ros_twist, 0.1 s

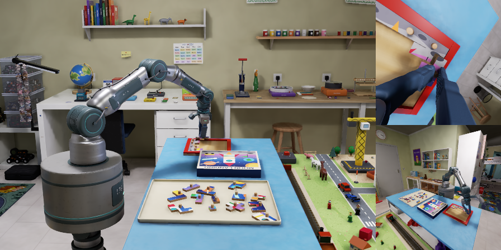R 436 634 847, -9 27 -96, -31 91 28, 10. Base. Camera 754 -1665 1475, -16 96 -24, 99 17 -1

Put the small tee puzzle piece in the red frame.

twist: {linear: {x: 0.000, y: 0.000, z: 0.000}, angular: {x: 0.00, y: 0.00, z: 0.00}}
gripper: {position: 0.009}
cmd_vel: {linear: {x: 0.000, y: 0.000}, angular: {z: 0.00}}
